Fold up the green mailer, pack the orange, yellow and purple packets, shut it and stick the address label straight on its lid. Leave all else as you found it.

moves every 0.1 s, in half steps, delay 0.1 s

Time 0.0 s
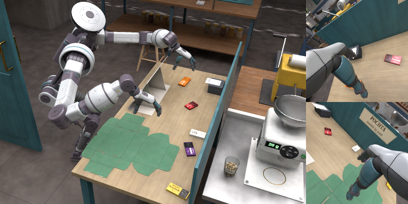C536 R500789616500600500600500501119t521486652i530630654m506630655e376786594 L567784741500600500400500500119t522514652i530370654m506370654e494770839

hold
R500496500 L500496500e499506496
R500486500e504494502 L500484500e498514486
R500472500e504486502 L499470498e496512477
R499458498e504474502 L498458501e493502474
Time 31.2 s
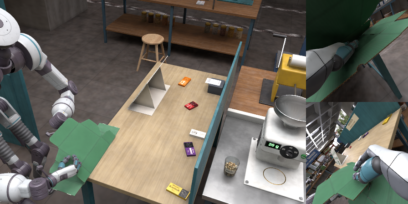C536 R399812539493519598600505507007t521543654i529570655m506572655e266818502 L397852580526595481422532554035t573372592i538324620m506310625e351825720

R504500500m500498500
R519486495
R538468488t500501500
R556458479
R569456474 Lm502515515
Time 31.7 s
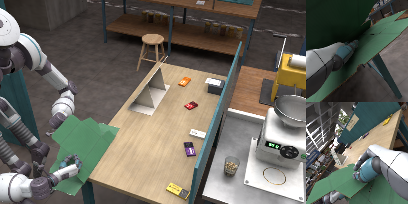C536 R404807538492519598600505507004t522546654i529570655m506570655e273816500 L397852580526595482422532554035t573372592i538324620m506310625e351825720

R577460473m500501500
R581468471t499500499 Lm502516515
R583482471
R584492468
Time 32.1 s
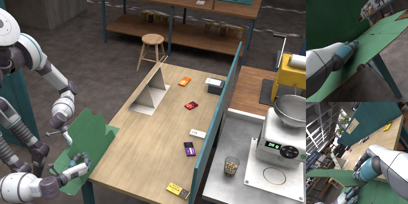C536 R417800533491519598600505508003t522546653i529570655m506570654e286814498 L397852580526595482422532554035t573372592i538324620m506310625e351825720

R585504470t499499500 Li499504505
R582514469 L495520504
R579524470 L496506501
R570530465 L497488503i499504504
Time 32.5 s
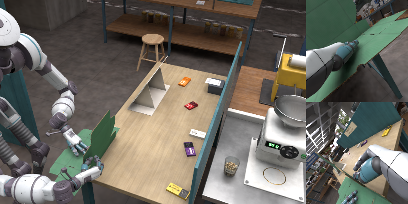C536 R436801526491519598600505508004t521546653i529570655m506570655e309809500 L397852580526595482422532554035t573372592i538323620m506310625e352825720

R545528451 L497460508509504512500
R515520432 L499438513508510510500i499501501m502513512e550476502
R485510416 L501432525510520509500i500496496m501508507e568456526
R467502408497500499500 L506438538510528509500m499492494e572438550
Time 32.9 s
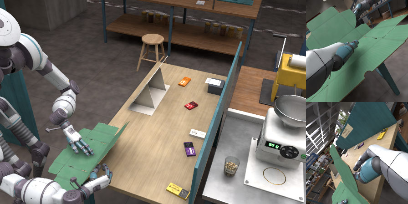C536 R444806515492518598600505508004t521546653i529570655m506571655e317803499 L396843582522596484424527559026t573372592i537327624m508325640e360821721

R452496420493498494500 L510446548510534509500i501497496m498489490e569424564
R443496440488494490500 L512450549510536509500m498489490e567414569
R431494464481490484500 L513452546508536510500t499500501m499493492e565408565
R423490478477486479500 L517452545507536508500
